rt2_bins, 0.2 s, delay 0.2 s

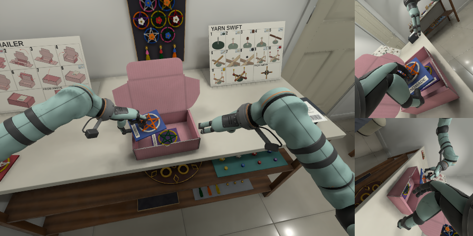R 510 -121 919, 50 1 -86, -2 100 0, 70, tips 12 -2 104, 18 81 106, 3 80 105. L 540 140 885, 5 -11 -99, -46 88 -12, 15, tips 14 -21 90, 14 -61 91, 5 -38 53. Base. Head 0 35. Camera 178 0 1317, 69 0 -72, 0 -100 0

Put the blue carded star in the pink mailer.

0 128 127 128 128 128 128 35 128 128 128 128 128 128 128 128 128 132 117 127 129 128 118 254 128 128 128 128 128 128 128 128 128 128 128 128 128 128
